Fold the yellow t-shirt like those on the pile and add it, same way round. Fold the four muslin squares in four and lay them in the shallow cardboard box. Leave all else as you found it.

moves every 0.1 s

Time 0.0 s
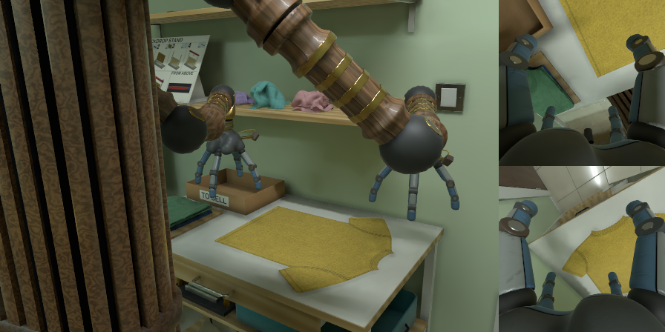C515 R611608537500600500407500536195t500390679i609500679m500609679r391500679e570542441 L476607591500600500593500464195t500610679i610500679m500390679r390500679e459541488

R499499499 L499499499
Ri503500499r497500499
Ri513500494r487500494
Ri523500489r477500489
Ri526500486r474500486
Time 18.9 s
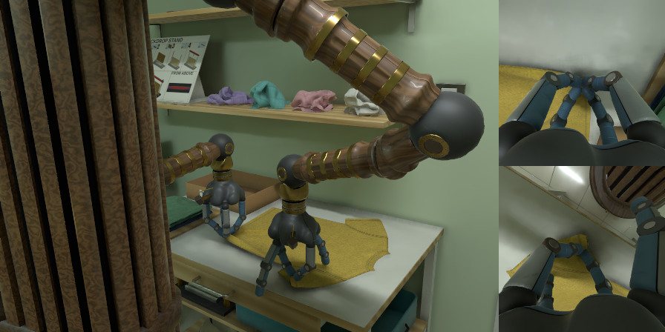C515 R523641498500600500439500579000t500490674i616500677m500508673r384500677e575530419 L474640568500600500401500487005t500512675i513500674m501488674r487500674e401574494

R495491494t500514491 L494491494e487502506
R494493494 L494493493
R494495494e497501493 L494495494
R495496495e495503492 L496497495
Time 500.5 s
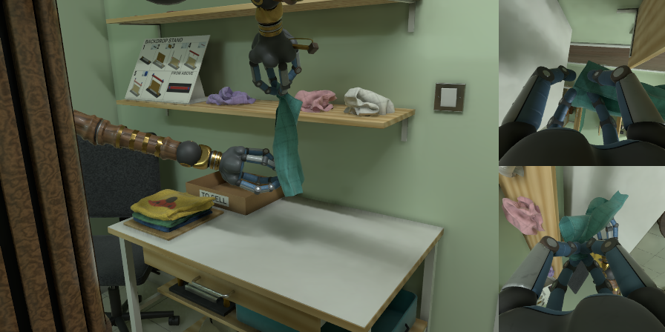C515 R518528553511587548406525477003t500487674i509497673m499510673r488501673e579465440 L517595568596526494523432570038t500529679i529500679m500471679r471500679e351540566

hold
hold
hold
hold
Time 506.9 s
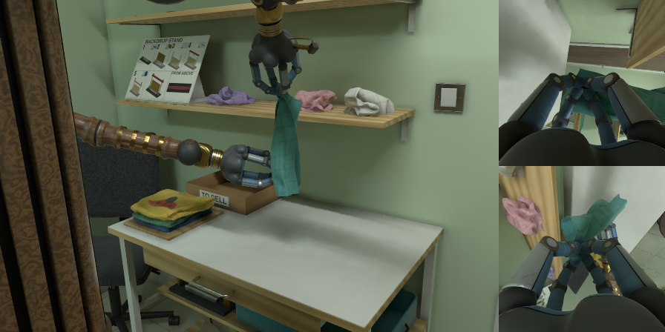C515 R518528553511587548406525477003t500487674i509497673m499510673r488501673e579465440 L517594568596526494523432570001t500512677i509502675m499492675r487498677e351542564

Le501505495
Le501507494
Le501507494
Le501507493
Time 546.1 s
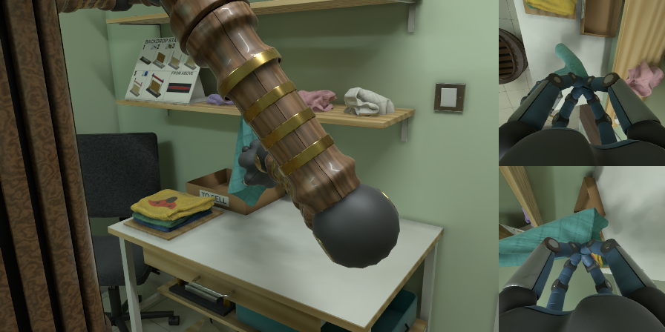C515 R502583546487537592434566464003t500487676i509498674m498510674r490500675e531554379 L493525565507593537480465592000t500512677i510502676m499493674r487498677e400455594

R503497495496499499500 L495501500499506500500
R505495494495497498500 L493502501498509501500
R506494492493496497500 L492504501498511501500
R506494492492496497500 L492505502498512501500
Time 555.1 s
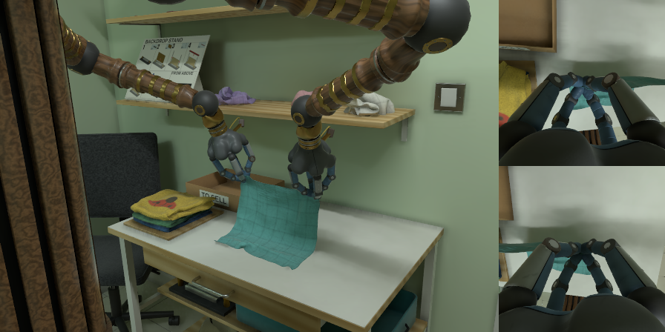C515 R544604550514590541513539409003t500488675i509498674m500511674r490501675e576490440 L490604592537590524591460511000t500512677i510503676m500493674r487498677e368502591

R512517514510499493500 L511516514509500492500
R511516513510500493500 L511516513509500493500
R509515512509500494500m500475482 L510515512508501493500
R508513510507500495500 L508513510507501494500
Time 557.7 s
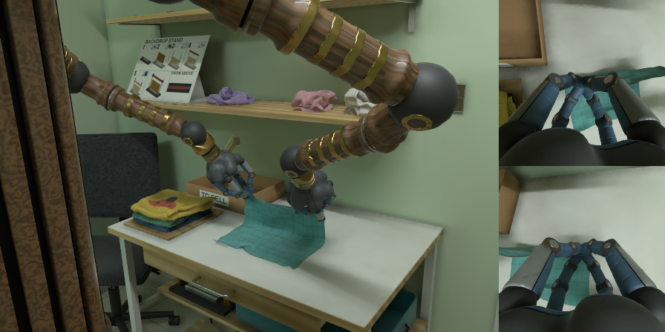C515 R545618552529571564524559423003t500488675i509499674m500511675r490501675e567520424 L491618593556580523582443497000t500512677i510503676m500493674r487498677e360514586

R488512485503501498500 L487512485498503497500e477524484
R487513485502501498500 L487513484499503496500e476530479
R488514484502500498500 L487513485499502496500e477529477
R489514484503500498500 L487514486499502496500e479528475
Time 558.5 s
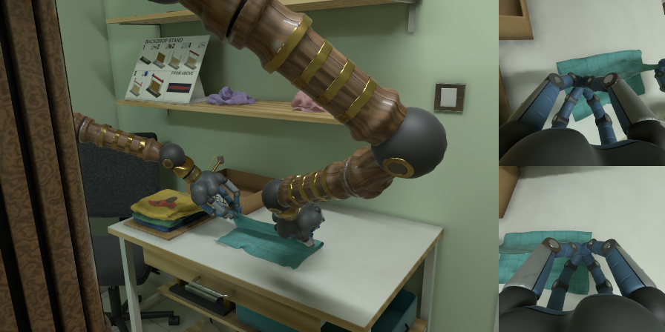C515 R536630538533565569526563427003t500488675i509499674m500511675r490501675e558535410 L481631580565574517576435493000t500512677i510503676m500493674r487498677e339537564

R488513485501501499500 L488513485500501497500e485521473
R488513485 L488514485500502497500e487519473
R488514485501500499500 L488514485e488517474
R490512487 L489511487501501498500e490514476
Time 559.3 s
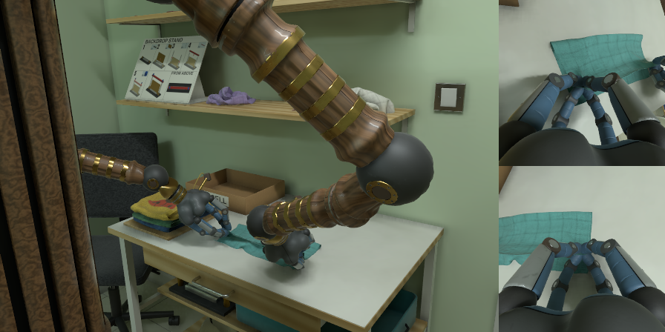C515 R528640528534563570527565429003t500488675i509499674m500511675r490501675e551543403 L473641570570569515571430490000t500512677i510503676m500493674r487498677e329550543

hold
hold
R500499500
hold
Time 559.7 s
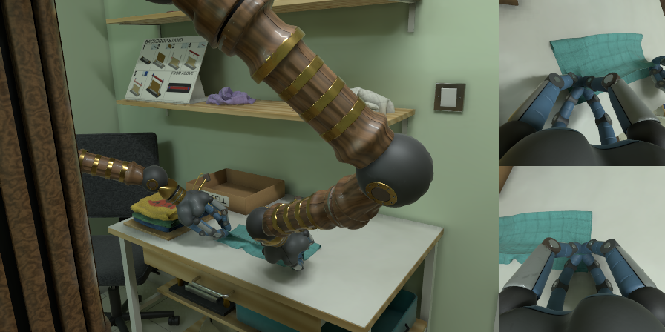C515 R528641528534563570527565429003t500488675i509499674m500511675r490501675e551543403 L473641570570569515571430490000t500512677i510503676m500493674r487498677e329551543

hold
R500500499
R501500499
hold
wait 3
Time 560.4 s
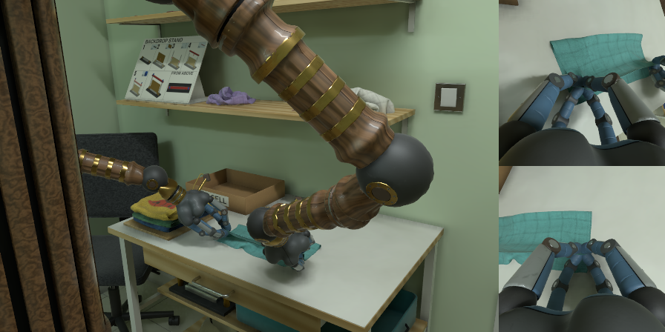C515 R528641528534563570527565429003t500488675i509499674m500511675r490501675e551543403 L473641570570569515571430490000t500512677i510503676m500493674r487498677e329551543

R498499498 L499500498
R497499497 L497500497e499504493
R496499496 L496500496e497505490
R496499495 L495499495e497504491
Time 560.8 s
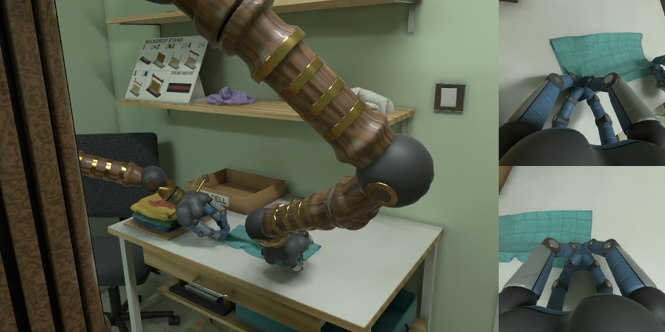C515 R527641527534563570527565429003t500488675i509499674m500511675r490501675e551543402 L472641569570569515571430490000t500512677i510503676m500493674r487498677e328552540

R496500494500501499500 L495499495e497502494
R495500494 L495500495499500500500e498500497
R495500495 L495500496e498500499
R496500496 L496500497e498500500
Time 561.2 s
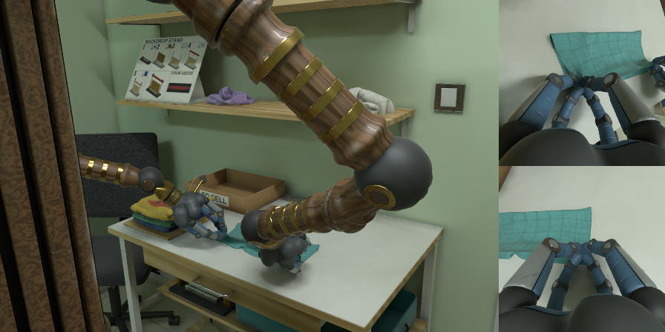C515 R525641524535563570527564428003t500488675i509499674m500511675r490501675e550543401 L470641567570569515571430490000t500512677i510503676m500493674r487498677e326552537

R497500497 L497500497e499500500
R498499497 L498499497e500499500
L498499498e501499501
Le501500502
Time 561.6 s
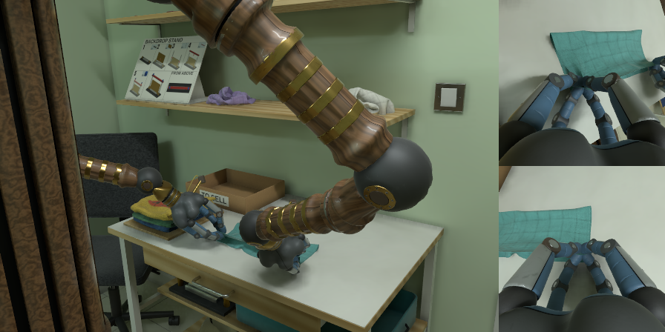C515 R525641524535563570527564428003t500488675i509499674m500511675r490501675e550544400 L469641566570570515571430490000t500512677i510503676m500493674r487498677e325552537

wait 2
Ri476501483r525499482 Lm500523483r530502479
Rt500511493i483501489m500482488r518499488 Lt500485490i480497486m500516489r523502485
Rt500499500i499501499m500498499r502499498 Lt500497498i496497497m500501499r507502496
Rt500491503i511501504m500509503r490499503 Lt500506501i508497502m500489504r495502501
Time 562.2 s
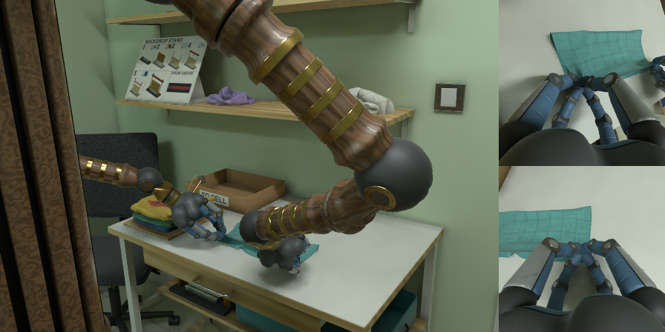C515 R525641524535563570527564428005t500487676i510499675m500512675r489501676e550544400 L469641566570570514571430490001t500513677i511503676m500492674r487498677e325552537

Rt500491503i513502504m500510504r489499503 Lt500507502i510497503m500487505r493502502
Rt500492503i512502505m501510504r489499504 Lt500507502i509497503m500488505r493501502
Rt500496501i507501502m500506502r494500502 Lt500504501i506499502
Ri503500500m500503500 Lt500503500i503500500m500497500r497500500
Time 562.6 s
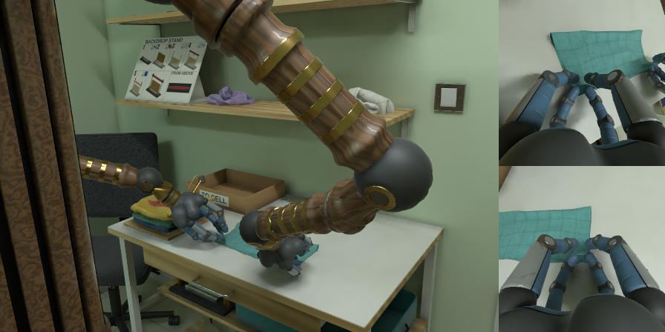C515 R525641524535563570527564428025t500477679i523500679m500522679r478500679e550544400 L469641566570570514571430490022t500520679i521499679m500479679r480500679e325552537

Lr498500500
R499499499
Rt500498500i502500500m500502500r497500499 Lt500502500i502500500m500498500r497500500
Rm500502500 L499499499t500503500i503500500m500497500r497500500
Rt500498500r498500500 Lt500502500
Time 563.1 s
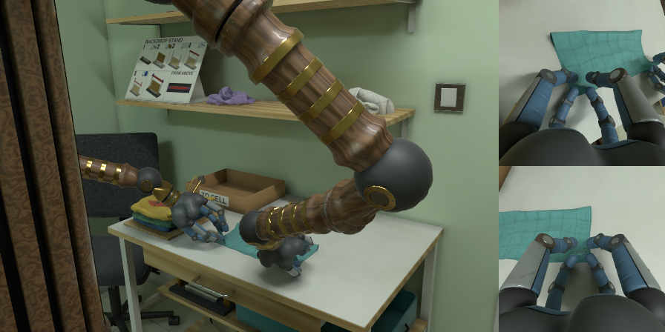C515 R524641524535563570527564429030t500475679i525500679m500525679r475500678e550544400 L469641566570570514571430490028t500524679i524500679m500476679r476500679e325552537

R499499499 L499499499
Rt500497500i502500500m500503500r498500500 Lt500503500i503500500m500497500r497500500
R500498499r498500500 L499498499
R500498499i503500500m500503500r497500500 Lr497500500
R499498499t500498500i503500500m500503500r497500500 L499498499t500503500i503500500m500497500r496500500
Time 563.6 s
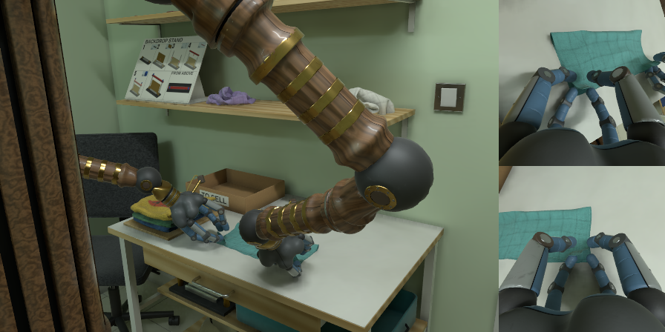C515 R524640524535563570527565429035t500472679i527500679m500528679r473500679e550543400 L469641566570570514571430490034t500527679i527500679m500473679r473500679e325552537

R498498498t500497500i503500500m500503500r497500500 L498498499i503500500m500497500
R497498496498500501500t500497500i503500500m500503500r497500500 L496498498t500503500i504500500m500496500r496500500
R495497492497500503500t500497500i503500500m500503500r497500500 L493497495t500502500
R490494486496499504500 L487494491t500502500i503500500
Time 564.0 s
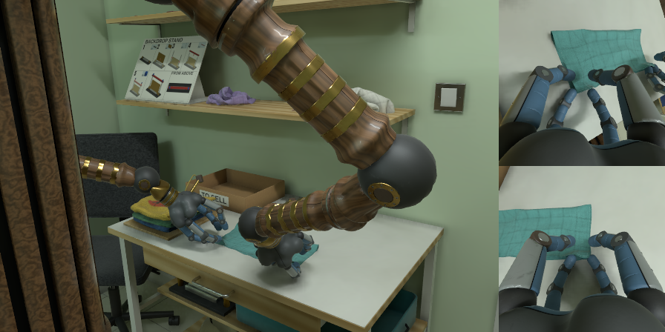C515 R523640522534565568526563427042t500469679i531500679m500531679r469500679e551542400 L467640565570570514571430490041t500530679i530500679m500470678r469500679e323551536

R487491481494499505500i502500500r498500500 L482492488t500502500m500498500r498500500
R491489485493499505500t500499500 L484491489
R496487492493499504500t500499500i502500500m500501500e513485504 L490489491498500501500t500502500i502500500m500498500r498500500
R499485497493500504500t500499500r499500500 L495486494497501502500
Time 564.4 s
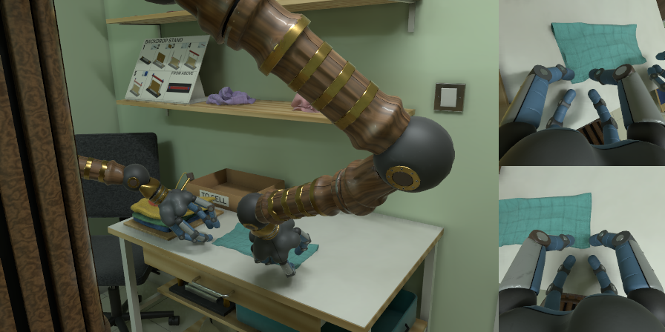C515 R519635515528573562523558421045t500467679i533500679m500532679r467500679e557535400 L461636561570570514571430491045t500532679i532500679m500468678r467500679e316549533

R500483500493500505500t500499500m500502500r499500500 L498484495497501502500m500498500
R501479501493500504500t500499500r499500500 L499481495497501501500t500501500
R501476500493500504500t500499500i501500500r499500500 L500478494496501501500t500501500i501500500r499500500
R500476500493499504500t500499500r499500500e515478513 L501477494497501501500
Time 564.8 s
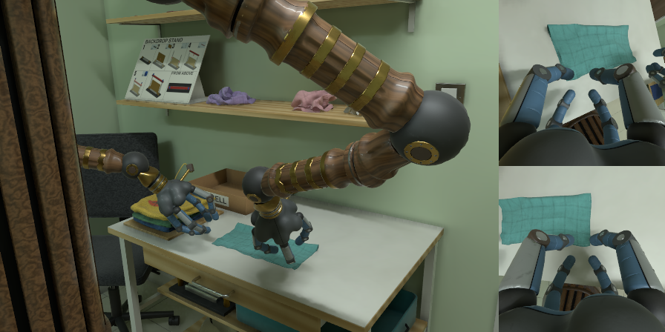C515 R520627515523581554519550416048t500466679i534500679m500534679r466500679e564526405 L460628558569572509573432494048t500534679i534500679m500466678r466500679e314544537

R500478501494499503500 L503479495497501501500
R501482500496500502500 L503483496
R501487500497500502500 L503488497499501501500
L501494498
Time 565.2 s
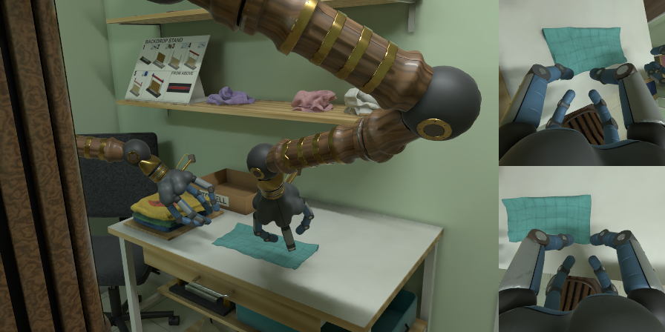C515 R520619515519586548518545412048t500466679i534500679m500534679r466500679e569519409 L462621557567574506574433495049t500534679i534500679m500466678r466500679e314542541

R499498500 L500498499
hold
hold
R503500505t500499500i501500500m500501500r499500500 L502496500498499496500t500501500i501500500m500499500r499500500
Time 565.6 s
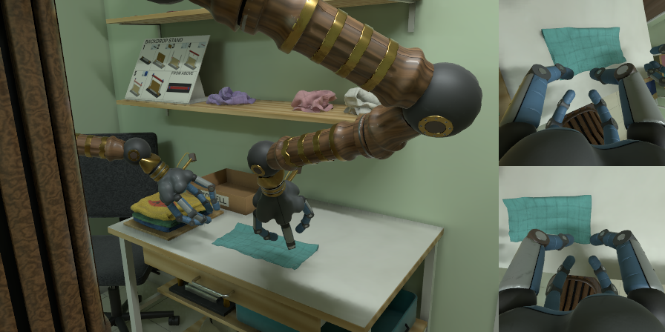C515 R520619516519586547518544412049t500466679i534500679m500534679r466500679e569519410 L462620557568573506573432495049t500534679i534500679m500466678r466500679e314542541

R507501512499501500500t500498500i502500500m500502500r498500500 L504492501496498492500
R507500515497501500500 L504492502496497491500
R507500515497500500500m500502500r498500500e502497517 L504492501495497492500t500501500m500499500r499500500
R507500515498500501500t500499500 L505492501494497492500
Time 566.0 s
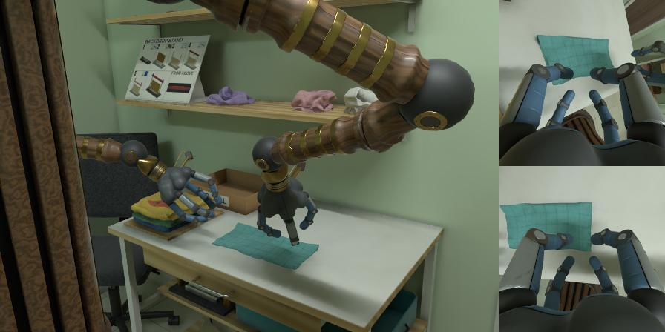C515 R523619523519588544517541410053t500464679i536500679m500536679r464500679e570517416 L465616558577564504564423504051t500535679i535500679m500465679r465500679e312541540

R507500513t500499500i501500500m500502500 L505492501494496491500
R507499514499500500500m500501500r499500500 L505493501494496491500
R507500514498500500500t500499500i502500500m500501500r499500500 L505493500494497492500t500501500i501500500m500499500r499500500
R507500514498500501500t500499500m500501500r499500500 L506494500494497492500
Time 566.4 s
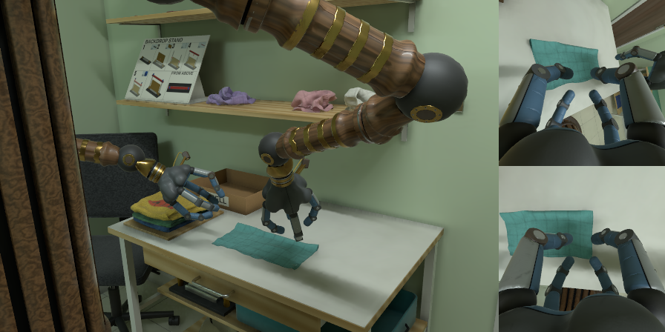C515 R526620529519589542517539409055t500463679i538500679m500537679r463500679e570515423 L467613558584554503553417515052t500536679i535500679m500464679r464500679e311540540

R507500514498500501500t500498500r498500500 L506495501494496492500
R507500514498500501500m500501500 L506495500494496492500
R508500514i501500500m500502500 L506494500494496492500t500501500i501500500m500499500r499500500
R508500514498500500500t500499500r499500500e499498514 L507495500493496492500
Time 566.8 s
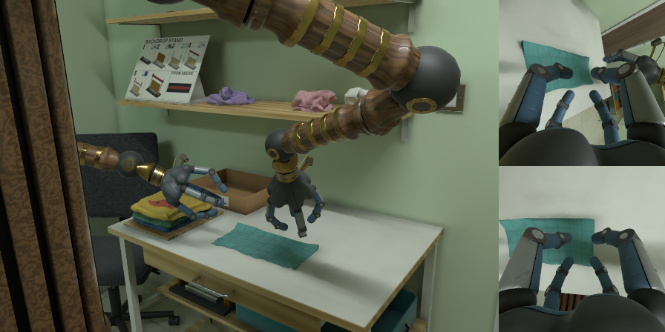C515 R530620536518590539516536408058t500461679i539500679m500539679r461500679e570513430 L471611559590544504541413526054t500537679i536500679m500463679r463500679e312540541

R507500514t500499500i502500500r499500500 L507495500492497492500
R506500514498500501500r499500500 L507495500492497492500
R507500514498500501500t500499500m500501500r499500500 L508496500492496492500i501500500m500499500r499500500
R507500514498500500500r499500500 L508496499491495492500
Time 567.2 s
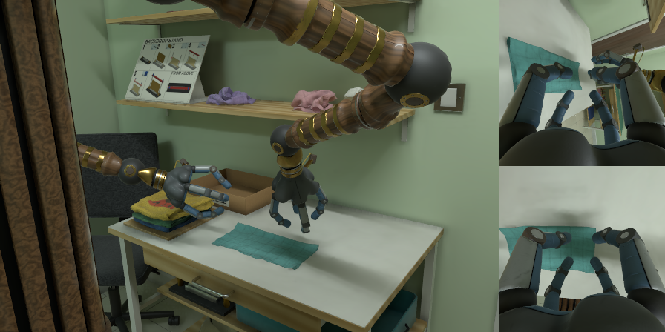C515 R533621543517592535516533407060t500460679i540500679m500540679r460500679e570511436 L474609560594533504529413539055t500538679i537500679m500463679r462500679e315537548

R507500513498500500500t500498500i501500500m500502500r498500500 L508496499491495492500
R507499513t500499500 L508496499491496493500e511502507
R508500513499500501500t500499500i502500500 L508497499491496493500t500501500i501500500m500499500r499500500e511504504
R507500514498500501500t500499500m500501500r499500500 L509496499491495493500e512506503
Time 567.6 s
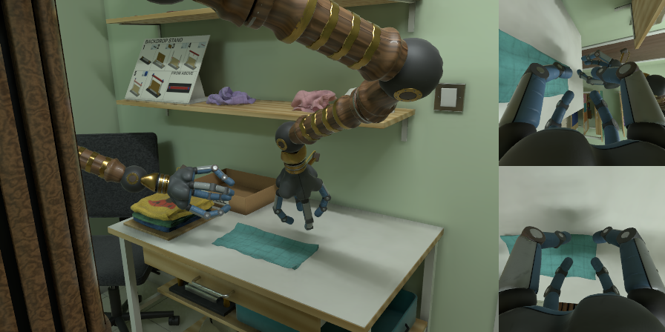C515 R536621549516593533515530406063t500458679i541500679m500542679r458500679e569509443 L478607560597522507515417553057t500538679i538500679m500462679r462500679e319538550

R507500513498500500500 L508497500491495494500e511506502
R504499508 L505498499494497496500e507505501
Le504502500
hold
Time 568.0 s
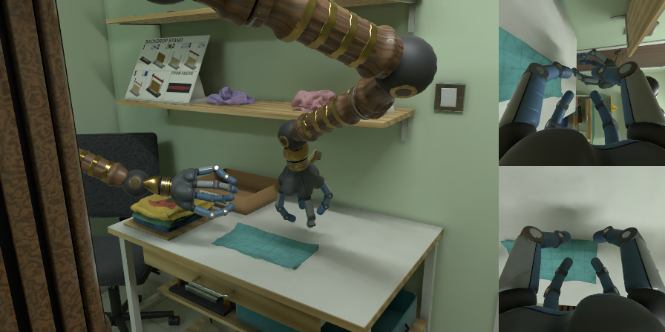C515 R537621553516594531515529406065t500458679i542500679m500542679r458500679e568508447 L480606560598518509509420560057t500538679i538500679m500461679r461500679e321540550

hold
hold
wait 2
L501500499
hold
